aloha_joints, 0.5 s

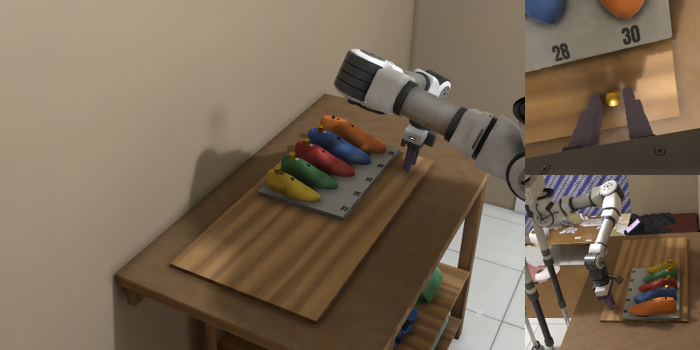R joints 2 106 112 110 91 67 -107, 565 -373 32, 17 -1 -99, -7 -100 0, 26. Torso joints 633. Base. Camera 199 1065 928, 41 -74 -54, -89 -46 -4
[0.038, 1.855, 1.950, 1.913, 1.589, 1.171, -1.868, 0.23, 0.633, 0.000, 0.000, 0.000]

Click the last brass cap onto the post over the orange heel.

[0.040, 1.849, 1.957, 1.913, 1.598, 1.166, -1.872, 0.06, 0.633, 0.000, 0.000, 0.000]
